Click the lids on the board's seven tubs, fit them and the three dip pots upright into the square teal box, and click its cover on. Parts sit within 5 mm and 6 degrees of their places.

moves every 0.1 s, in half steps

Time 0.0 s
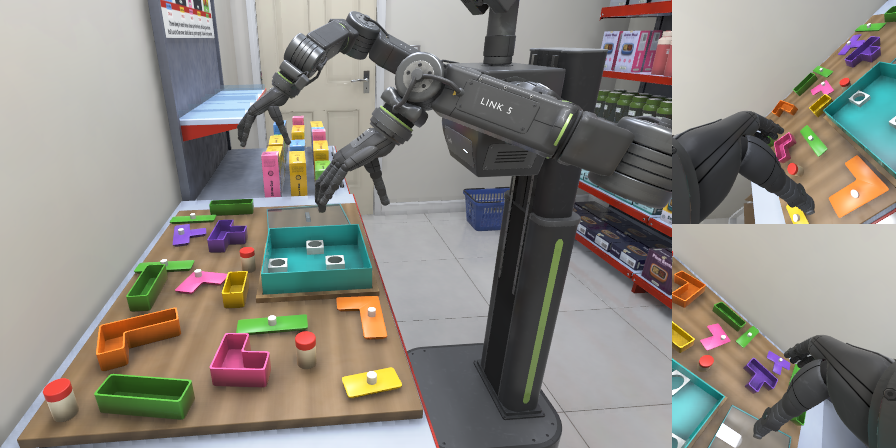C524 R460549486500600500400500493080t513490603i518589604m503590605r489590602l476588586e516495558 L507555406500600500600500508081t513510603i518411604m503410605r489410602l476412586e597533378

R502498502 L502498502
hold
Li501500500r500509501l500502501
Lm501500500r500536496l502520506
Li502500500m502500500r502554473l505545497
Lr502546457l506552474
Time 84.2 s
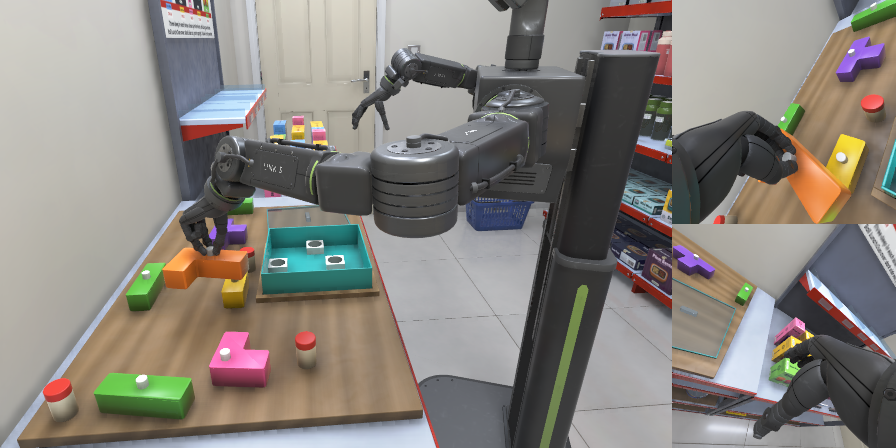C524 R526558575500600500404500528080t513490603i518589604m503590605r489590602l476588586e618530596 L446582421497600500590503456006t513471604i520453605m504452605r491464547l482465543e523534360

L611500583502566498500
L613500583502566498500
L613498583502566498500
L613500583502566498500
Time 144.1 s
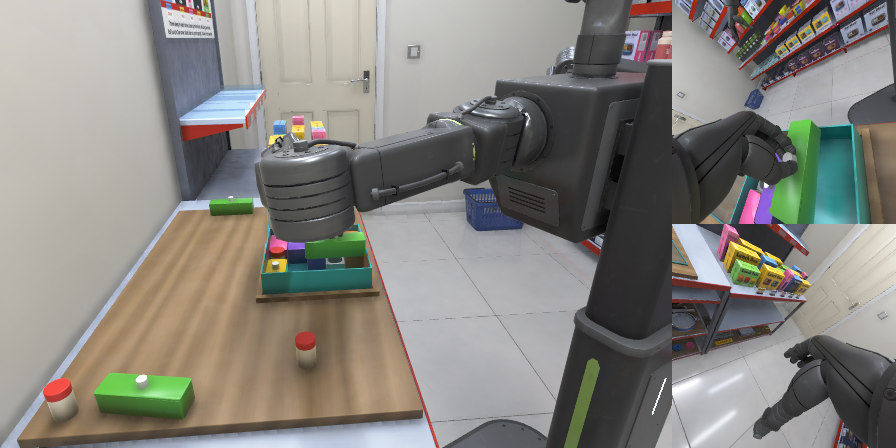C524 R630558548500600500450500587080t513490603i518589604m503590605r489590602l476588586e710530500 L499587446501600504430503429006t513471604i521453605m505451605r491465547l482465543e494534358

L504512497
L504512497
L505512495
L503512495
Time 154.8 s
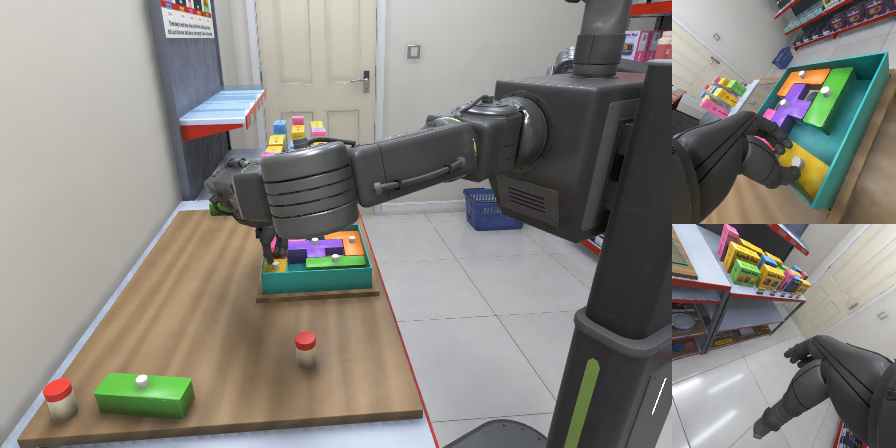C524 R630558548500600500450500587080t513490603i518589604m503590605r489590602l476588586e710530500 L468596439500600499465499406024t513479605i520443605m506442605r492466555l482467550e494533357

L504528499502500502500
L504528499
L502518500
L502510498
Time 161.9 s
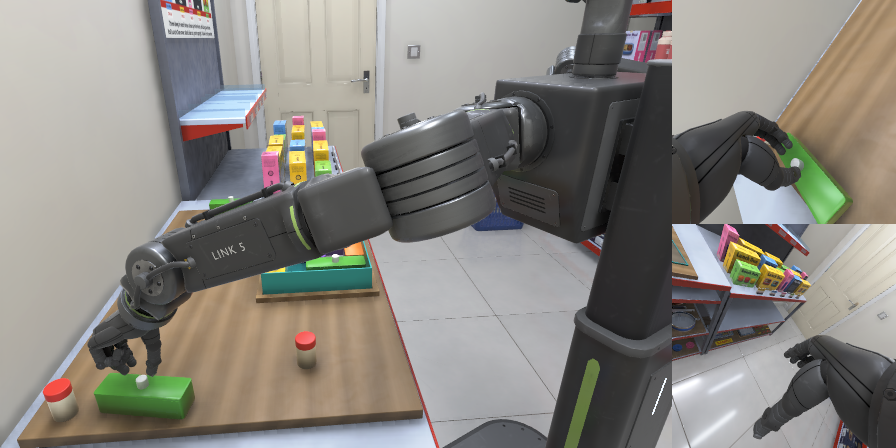C524 R630558548500600500450500587080t513490603i518589604m503590605r489590602l476588586e710530500 L433597361500600500596500473025t513479604i520442605m505442606r492467555l483467550e521524336

hold
hold
L502508498
L503518495500500502500
L503524495
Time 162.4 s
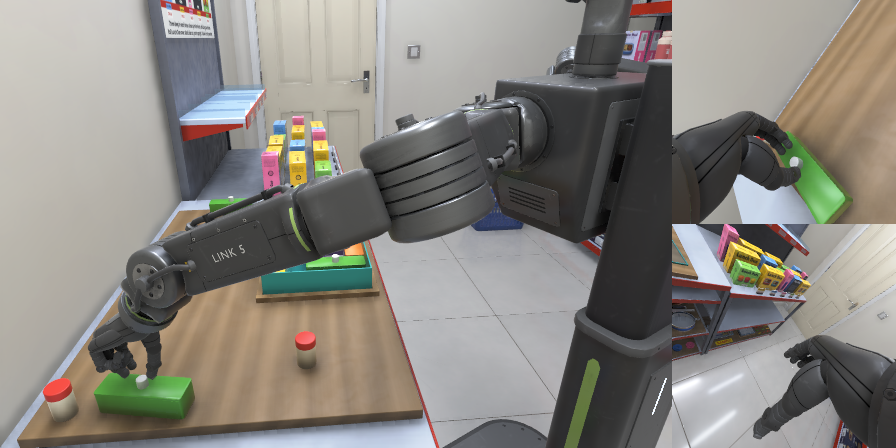C524 R630558548500600500450500587080t513490603i518589604m503590605r489590602l476588586e710530500 L433598361500600500596500473025t513479604i520442605m505442606r492467555l483467550e520524336

L504526497t500498500i500503500m500504499
L502518498500498500500t500496500i500505500m500506499
Lt500496500i500505500m500506500
Lt500496500i500505500m500505500
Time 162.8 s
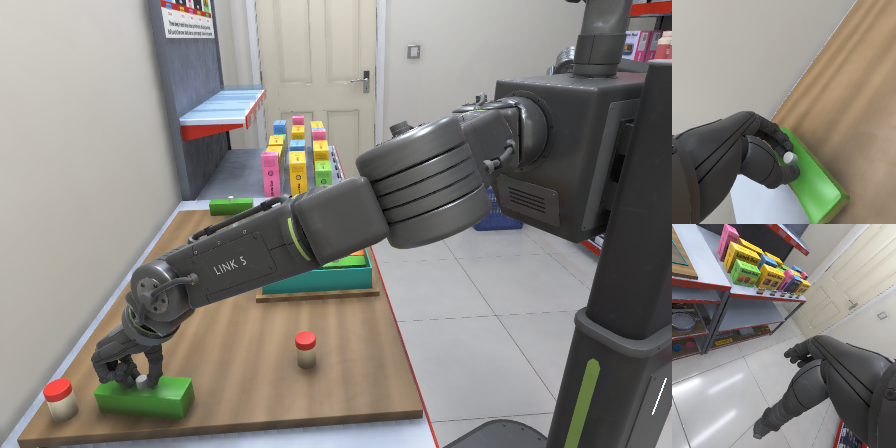C524 R630558548500600500450500587080t513490603i518589604m503590605r489590602l476588586e710530500 L433602360500600500596500474017t513476604i520446605m505447605r492467555l483467550e520525337

Lt500497500i500505500m500505500
Lt500497500i500505500m500505500
Lt500496500i500506500m500505500
Lt500498500i500501500m500501500
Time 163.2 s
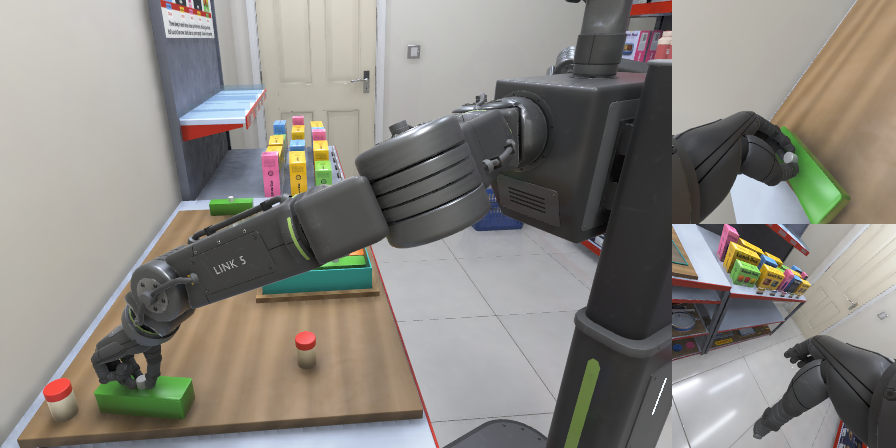C524 R630558548500600500450500587080t513490603i518589604m503590605r489590602l476588586e710530500 L433602360500600500597500474010t513474604i520451606m506452606r492467555l483467550e520525337

Lt500495498i499503498m500502498l500500499
Lt501489496i498505497m499505497r500500498l500500498
L502498500t501485495i498508497m499507496
L500486502r500500497l500500498
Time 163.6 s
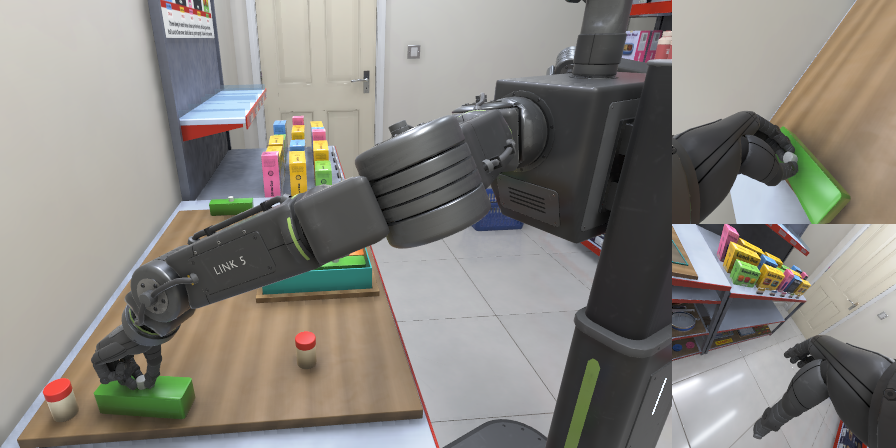C524 R630558548500600500450500587080t513490603i518589604m503590605r489590602l476588586e710530500 L433602360500600500596500474008t513472604i520451605m505453605r492467554l482467549e520525337

L500472502l501500498
L502444500i499508497r500500498
L502420502500502500500r500500498l500500498
L510410512500508500500r500500498l500500498
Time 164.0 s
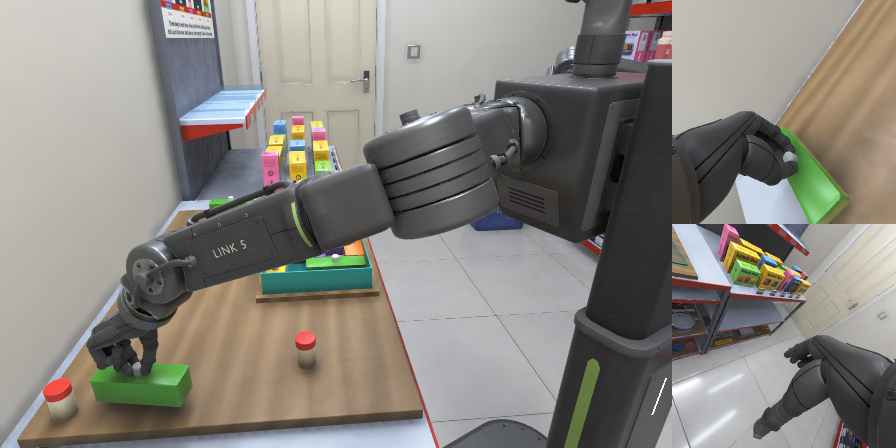C524 R630558548500600500450500587080t513490603i518589604m503590605r489590602l476588586e710530500 L433594360500600500596500474007t513472604i520452605m505453605r492467552l483467547e522522336

L518416529500514500500
L533438555500526500500r500500498l500500498
L544462581500538500500
L556482601500548500500e511510494
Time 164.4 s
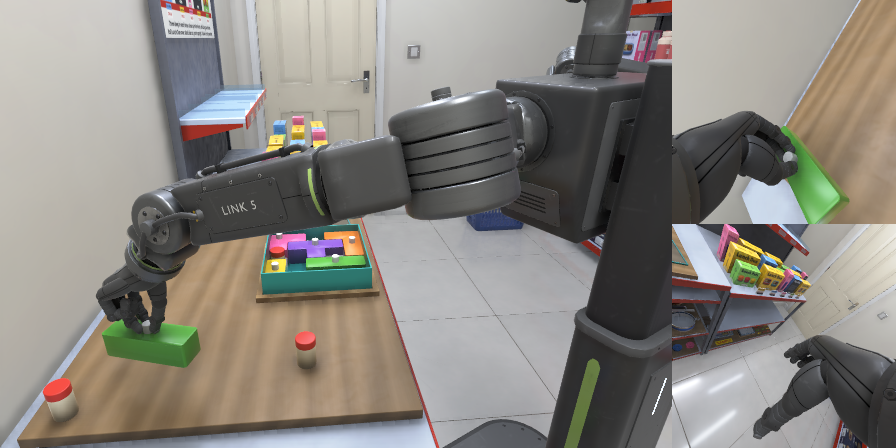C524 R630558548500600500450500587080t513490603i518589604m503590605r489590602l476588586e710530500 L437583368500600500592500462007t513472604i520452605m505453605r492467549l482467545e526519335

L562492613502554500500r499499499l500499499
L567498618502558500500
L568500622502558500500
L568500624502560500500
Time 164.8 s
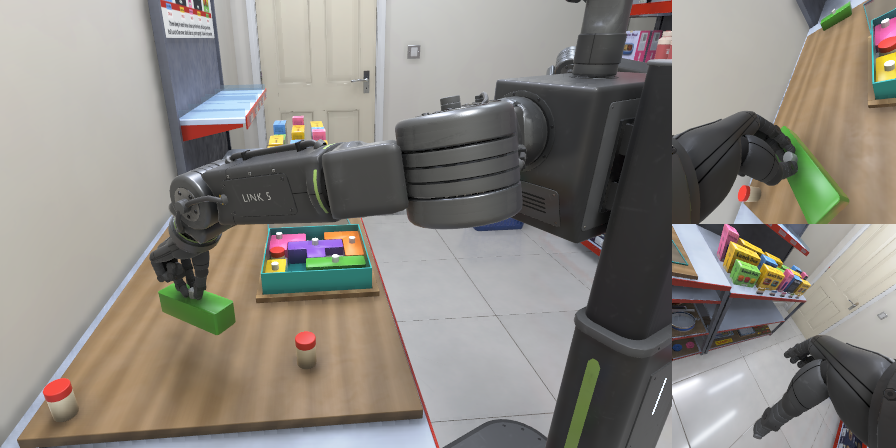C524 R630558548500600500450500587080t513490603i518589604m503590605r489590602l476588586e710530500 L447582388499600500576500435007t513472604i520452605m505453605r491466548l482466544e526521334

L568500624502558498500r500499499l500499499
L568500624502560498500
L568500622502560498500
L568500622502560500500
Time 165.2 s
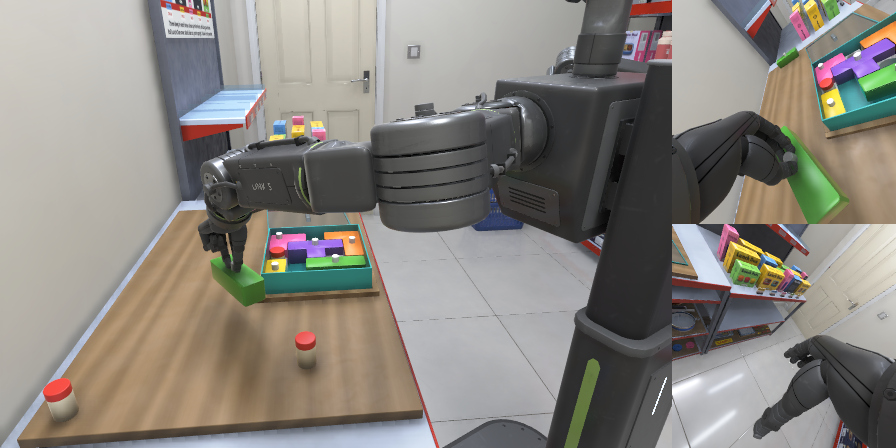C524 R630558548500600500450500587080t513490603i518589604m503590605r489590602l476588586e710530500 L459582408500600500549500413007t513472604i520452605m505453605r491465547l482465543e520522337

L568498622502558500500e439522534
L570500623502558500500
L568500622502558500500
L564504612500554500500i498508497r500499499
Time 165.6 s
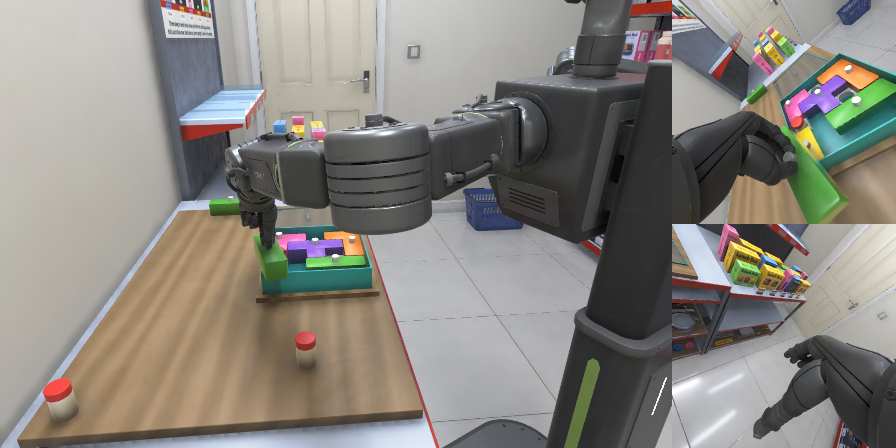C524 R630558548500600500450500587080t513490603i518589604m503590605r489590602l476588586e710531500 L470582429500600500518500402007t513472604i520452605m505453605r491465547l482465543e509526343

L558506601500548500500
L545514577500538500500
L530518553502526500500
L517516527502514500500
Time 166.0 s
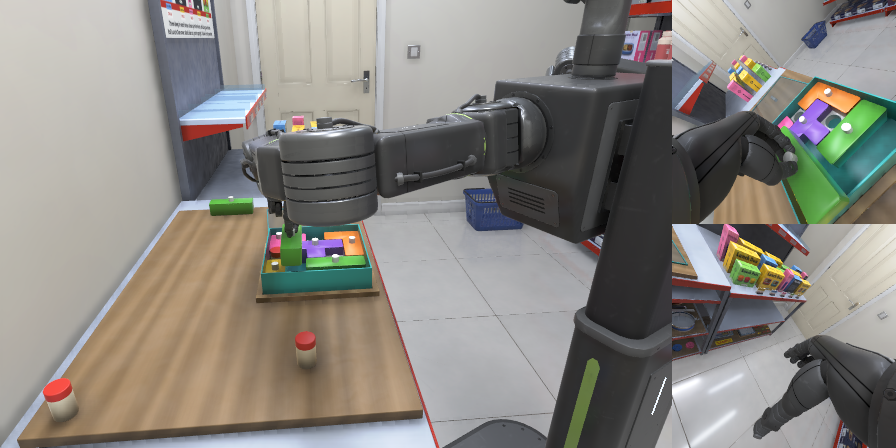C524 R630558548500600500450500587080t513490603i518589604m503590605r489590602l476588586e710531500 L477584444499600500493500400007t512472604i520452605m505453605r492464547l482465543e499528352

hold
hold
L502498500
hold
hold
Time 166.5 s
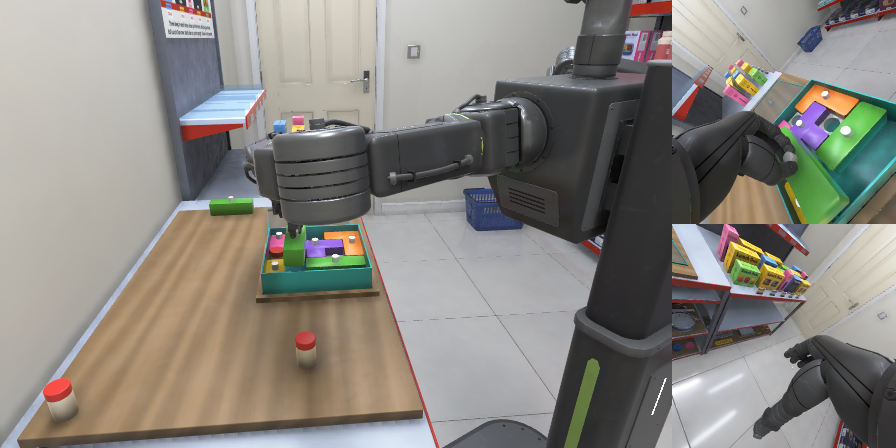C524 R630558548500600500450500587080t513490603i518589604m503590605r489590602l476588586e710531500 L478585445500600500491500400007t512472604i520452605m505453605r492464547l482465543e498528353

hold
hold
L501498496
hold
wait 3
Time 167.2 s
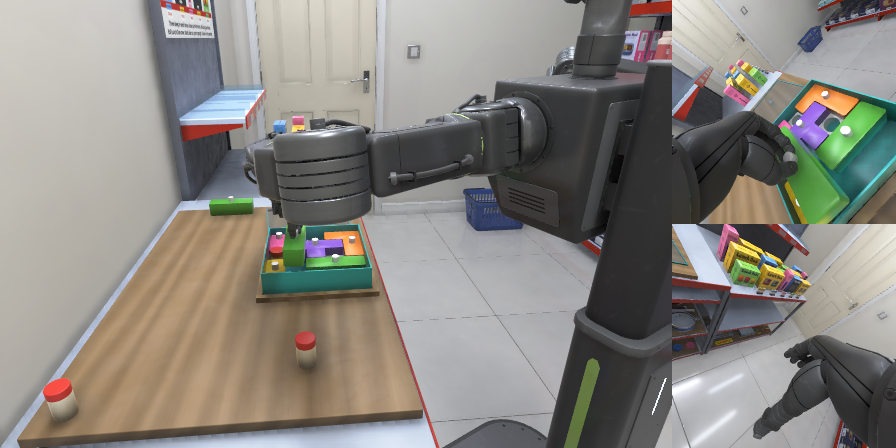C524 R630558548500600500450500587080t513490603i518589604m503590605r489590602l476588586e710531500 L478585445500600500491500400007t512472604i520452605m505453605r492464547l482465543e498528353

L500500500501496496500
L498502502501494494500
L498506502501494496500
L500510500
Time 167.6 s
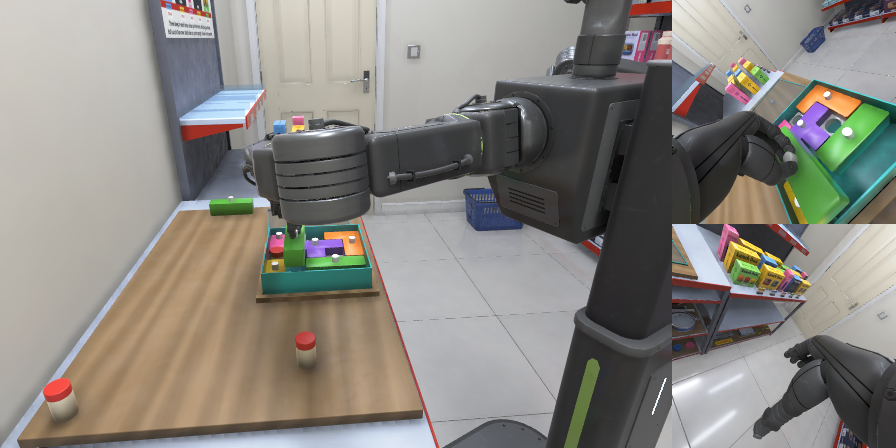C524 R630558548500600500450500587080t513490603i518589604m503590605r489590602l476588586e710531500 L478586445502600501493501400007t512472604i520452605m505453605r492464547l482465543e498528354

L502512500
L502512498
L502512498
L501512496
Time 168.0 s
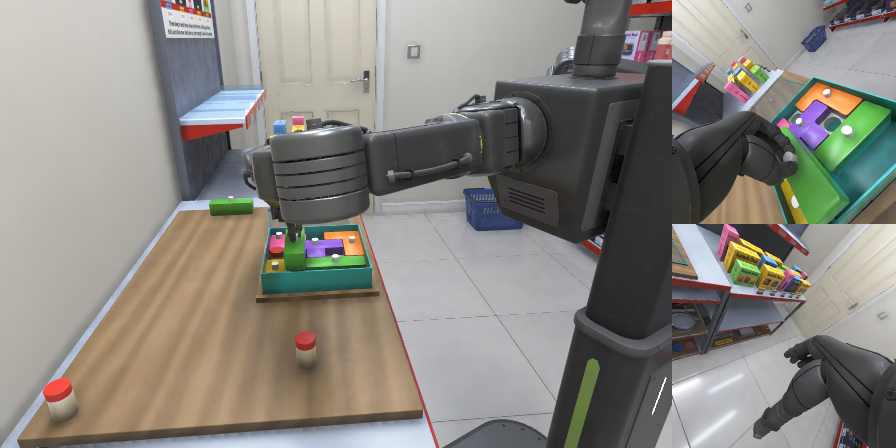C524 R630558548500600500450500587080t513490603i518589604m503590605r489590602l476588586e710531500 L478588445502600501494501400007t512472604i520452605m505453605r492464547l482465543e497528354

L501512496
L501512494
L501512496
L501514496
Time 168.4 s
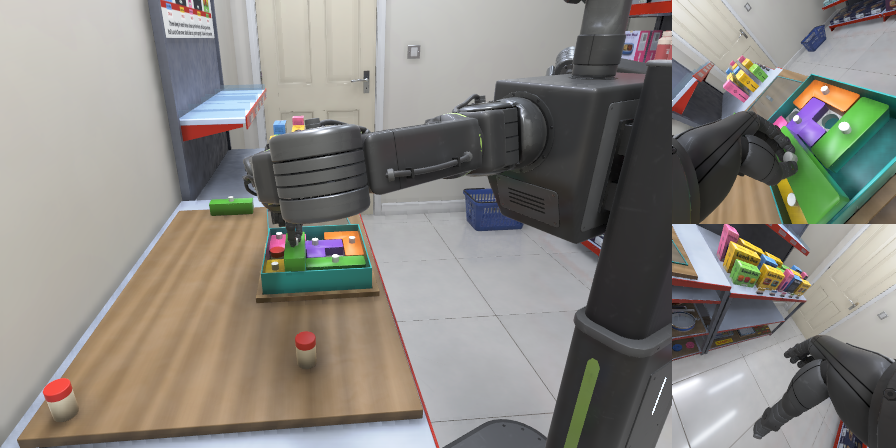C524 R630558548500600500450500587080t513490603i518589604m503590605r489590602l476588586e710531500 L478590445502600501494501400007t513472604i520452605m505453605r492464547l482465543e497528354

L502514498
L502512498
L502512498
L502512498
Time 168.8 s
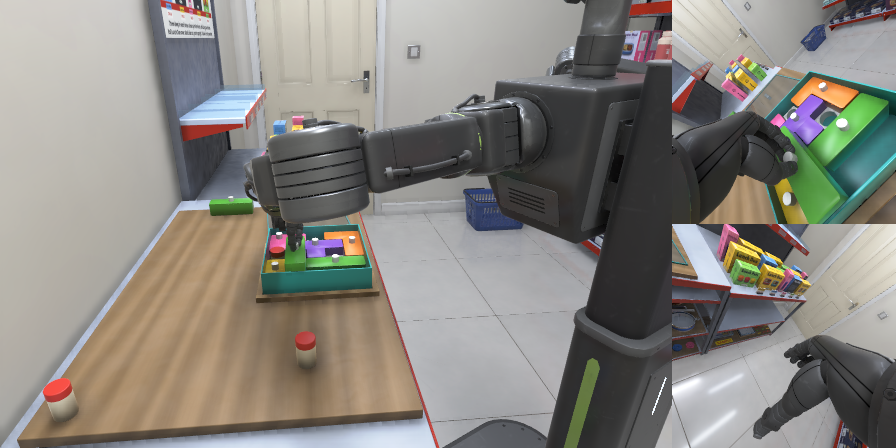C524 R630558548500600500450500587080t513490603i518589604m503590605r489590602l476588586e710531500 L478593445502600501494501400007t513472604i520452605m505453605r492464547l482465543e497528354

L502514498
L502514498t502486495m500505498r500499500
L502512498
L502512498
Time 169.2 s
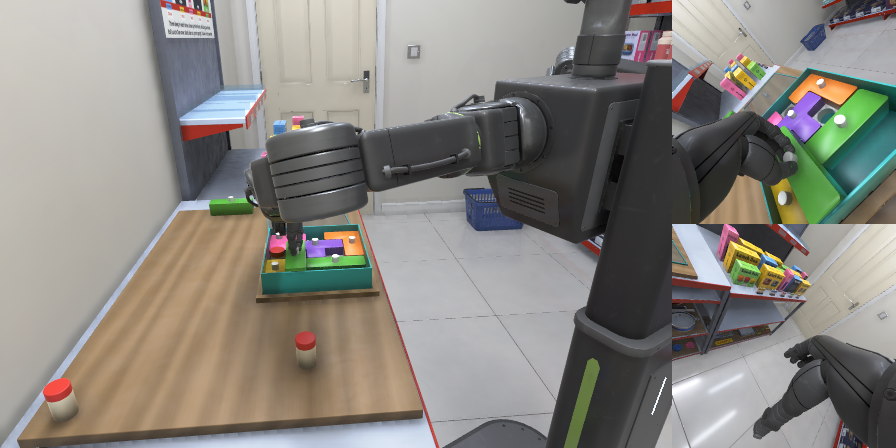C524 R630558548500600500450500587080t513490603i518589604m503590605r489590602l476588586e710531500 L478595445502600501494501400007t513472604i520452605m505453605r492464547l482465543e496528355

L502512500
L502512500
L502512498
L502512498
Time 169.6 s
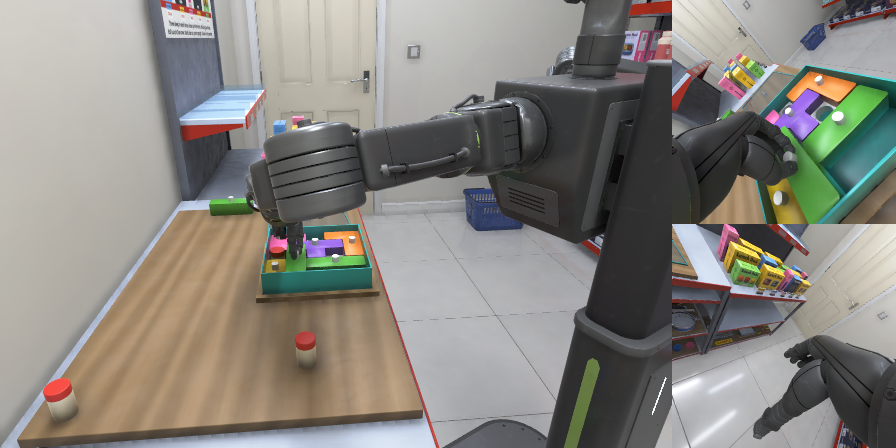C524 R630558548500600500450500587080t513490603i518589604m503590605r489590602l476588586e710531500 L478598445502600501494501400007t513471604i520451605m505453605r492464547l482465543e496528356

L502514498
L502514498
L502512498
L502512498
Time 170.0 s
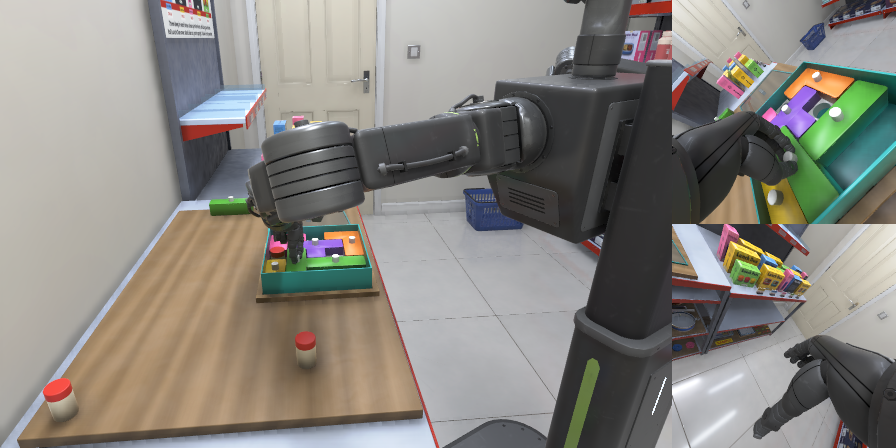C524 R630558548500600500450500587080t513490603i518589604m503590605r489590602l476588586e710531500 L478600445502600501494501400007t513471604i520451605m505452605r492464547l482465543e495529356

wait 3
Lt501490497i499507498m500504498
Lt500497499i500502499m500502499
Lt500501500i500499500m500499500
Lt500501500i500498500m500498500
Lt500502500i500498500m500498500
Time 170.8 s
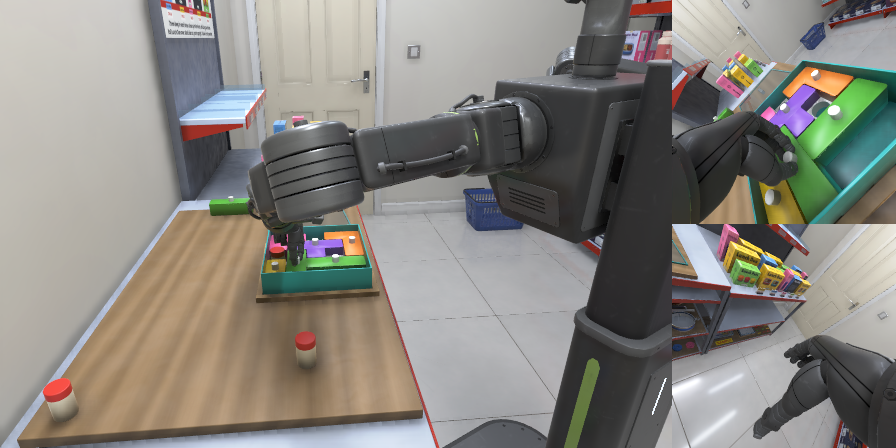C524 R630558548500600500450500587080t513490603i518589604m503590605r489590602l476588586e710531500 L478601445502600501494501400010t512473604i520450605m505451605r492464547l482465543e495529356

Lt500503500i500497500m500497500
Lt500504500i500496500m500496500
Lt500504500i499496500
Lt500504500i499496500m500497500
Lt500504500
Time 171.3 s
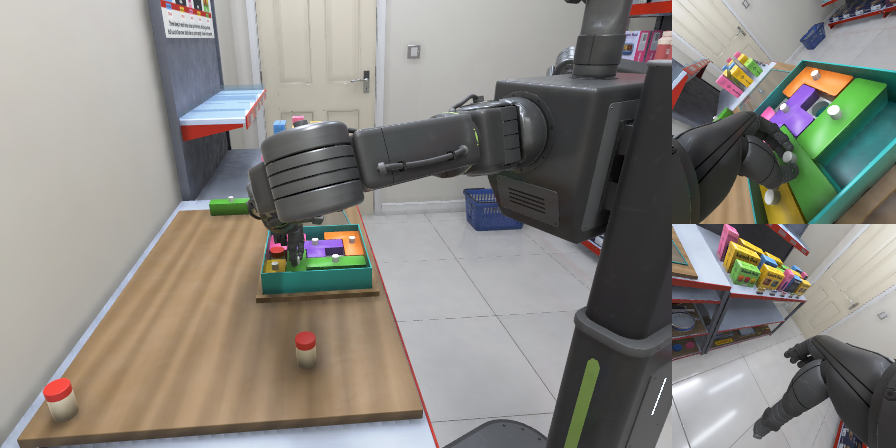C524 R630558548500600500450500587080t513490603i518589604m503590605r489590602l476588586e710531500 L478601445502600501494501400016t512476603i519446605m505447605r492464547l482465543e495529356

L500498500
L500488500m500499501
L500474498t500505502i501494501m500493501r500502506l501502505
L497464494500496500500t500509501i501490500m500488500
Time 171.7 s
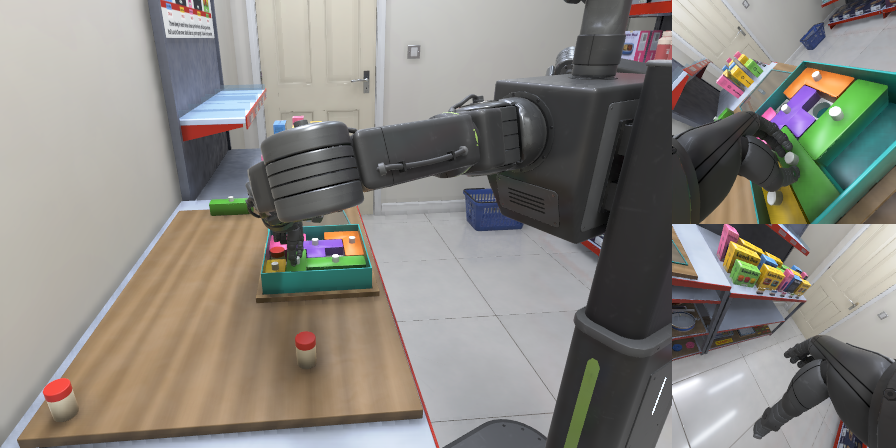C524 R630558548500600500450500587080t513490603i518589604m503590605r489590602l476588586e710531500 L478599445502600501494501400022t512479604i519444605m505445605r492464548l482465543e495528356

L491462485500490500500t500509501i501489500m500488500e518502476
L478462468500478500500e530496466
L460466449500464500500r500500502l500500501
L441476426500448500500l500500501
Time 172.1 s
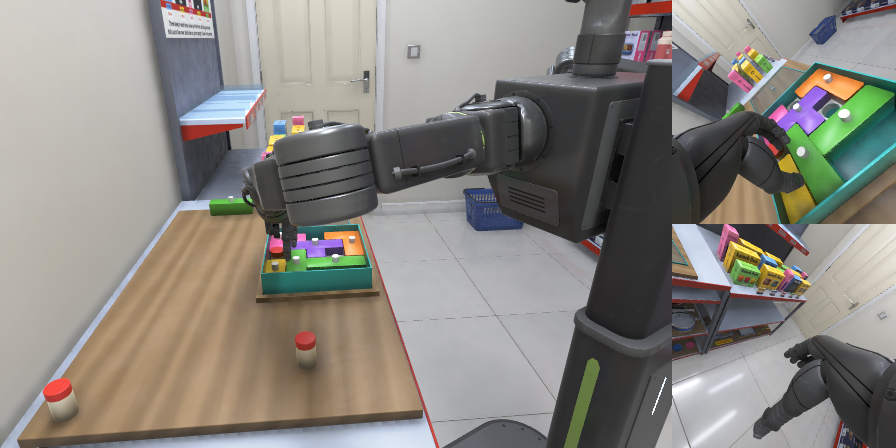C524 R630558548500600500450500587080t513490603i518589604m503590605r489590602l476588586e710530500 L474593440502600501505501400042t512488605i520433605m505433605r492466553l482467548e500528351

L426488410500434500500l500500501
L418494399500426502500r500500501l500500502
L415498396500424502500r500500501e545480467
L413498394498424502500e541484470
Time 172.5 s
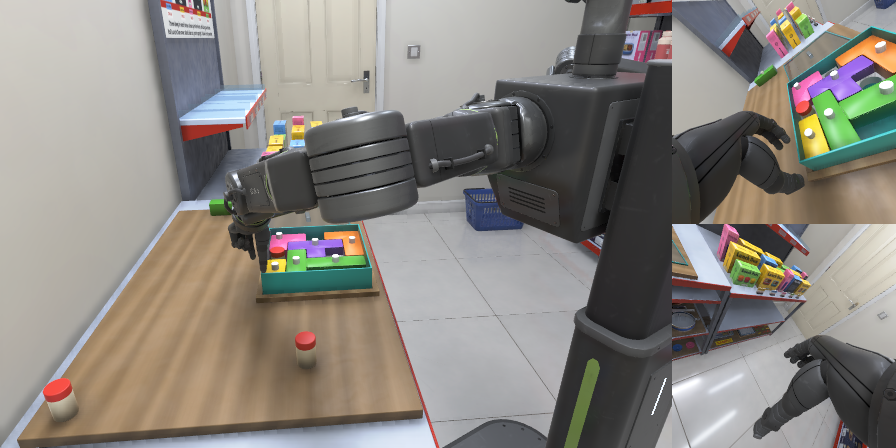C524 R630558548500600500450500587080t513490603i518589604m503590605r489590602l476588586e710530500 L461592425502600502544501410043t512488605i520433605m505433605r492466555l482467550e508524344

L413498394498422500500r500501501
L413498392498422500500
L413500392498422502500
L413500394498422502500e511504492
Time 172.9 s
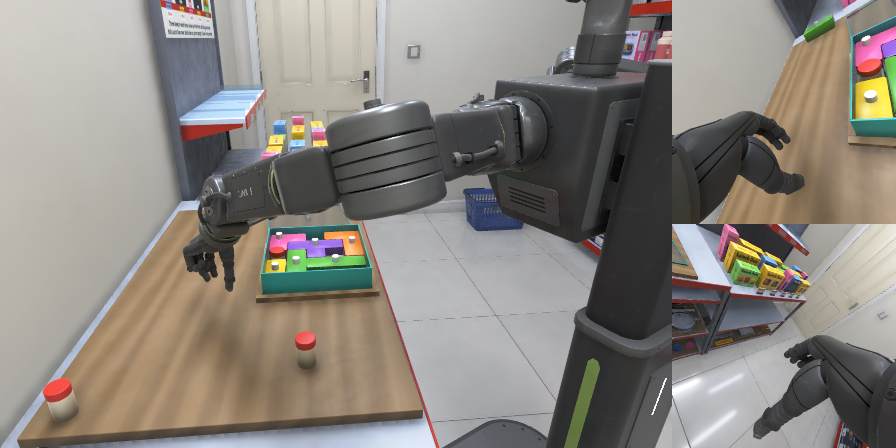C524 R630558548500600500450500587080t513490603i518589604m503590605r489590602l476588586e710530500 L447592407501600502578500438043t512488605i520433605m505433605r492467556l482467550e513522341

L413500394498422502500
L411498395498422502500
L411498393498420500500
L411498395498420500500
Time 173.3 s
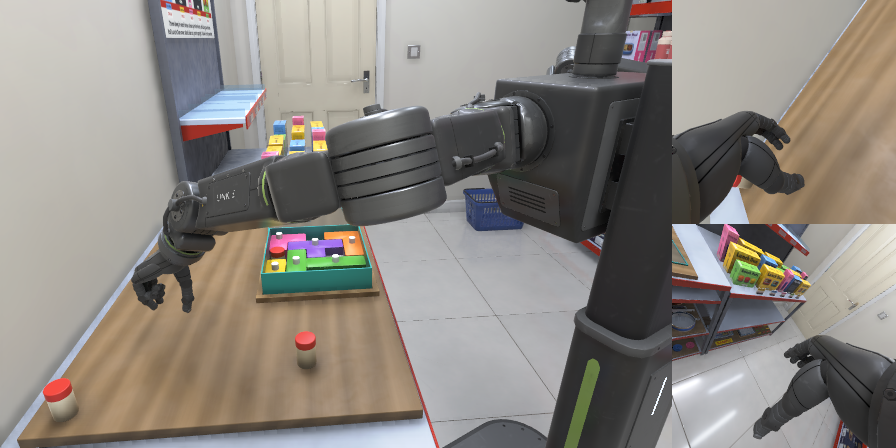C524 R630558548500600500450500587080t513490603i518589604m503590605r489590602l476588586e710530500 L432592389500600502598500479043t512488605i520433605m505433605r492467556l482467550e512523341

L411498395496422501500e468516522
L413498394496422503500e457520530
L413500396496422503500
L419508403498426500500
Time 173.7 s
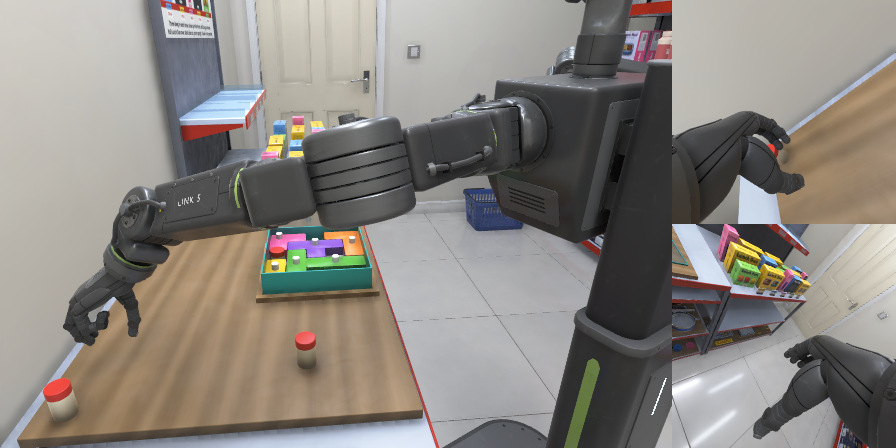C524 R630558548500600500450500587080t513490603i518589604m503590605r489590602l476588586e710531500 L417592371500600501597499524043t512488605i520433605m505433605r492467556l482467550e506526346

L427516414498434500500
L445524435498450500500
L463524456496466503500
L481516475496480503500
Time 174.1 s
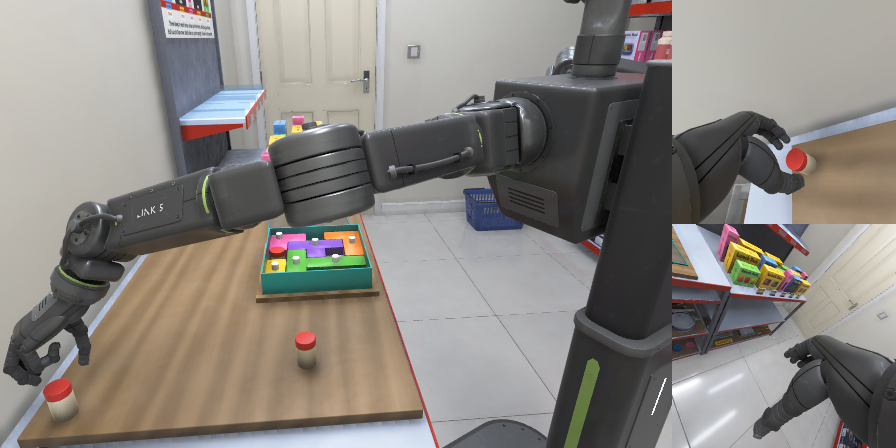C524 R630558548500600500450500587080t513490603i518589604m503590605r489590602l476588586e710531500 L407595359500600501585499553043t512488605i520433605m505433605r492467556l482467550e497529354

hold
hold
L500500500
hold
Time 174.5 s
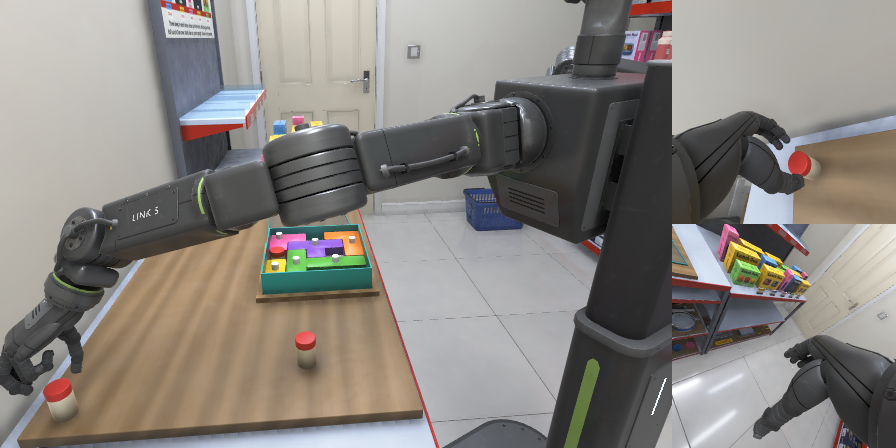C524 R630558548500600500450500587080t513490603i518589604m503590605r489590602l476588586e710531500 L405596357500600500582500557043t512488605i520433605m505433605r492467556l482467550e496529355

hold
hold
L504508499
L504518501
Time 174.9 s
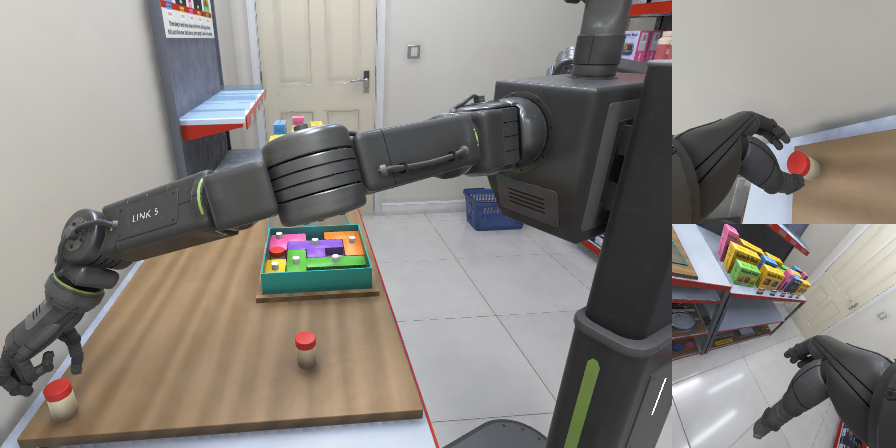C524 R630558548500600500450500587080t513490603i518589604m503590605r489590602l476588586e710531500 L405597358500600500582501557043t512488605i520433605m505433605r492467556l482467550e496529356

L504526501500502498500
L502526502
L502518500
hold
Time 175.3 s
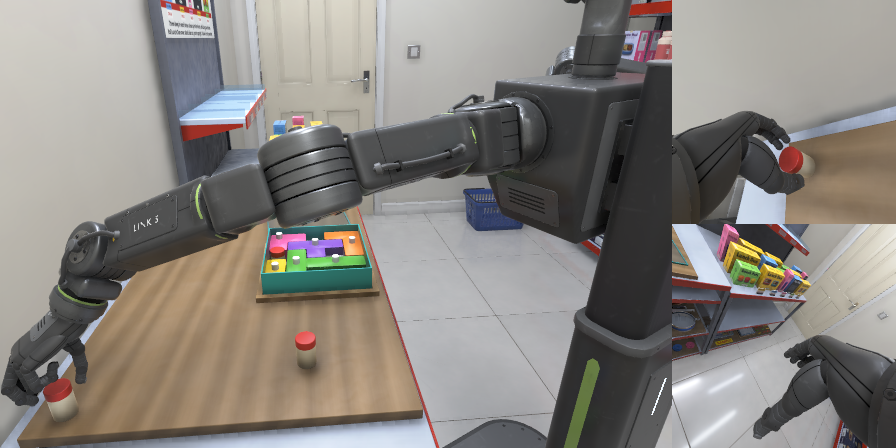C524 R630558548500600500450500587080t513490603i518589604m503590605r489590602l476588586e710531500 L405601358500600500583500556043t512488605i520433605m505433605r492467556l482467550e494530357

L502502500
Lt500497500i500503500m500503500
Lt500495500i500505500m500505500
hold
Lt500495500i500505500m500505500
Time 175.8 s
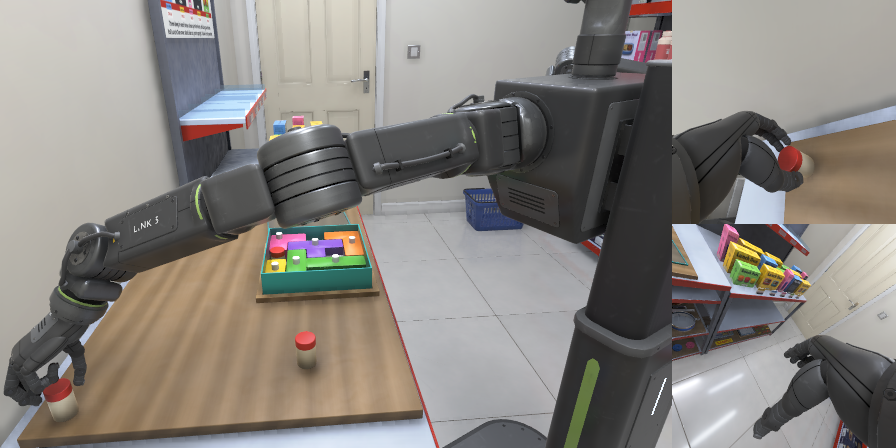C524 R630558548500600500450500587080t513490603i518589604m503590605r489590602l476588586e710531500 L405602358500600500583500556035t512485605i520437605m505437605r492467556l482467550e494530357

Lt500495500i500505500m500505500
Lt500495500i500505500m500505500
Lt500495500i500505500m500505500
Lt500500499i500505500m501500500
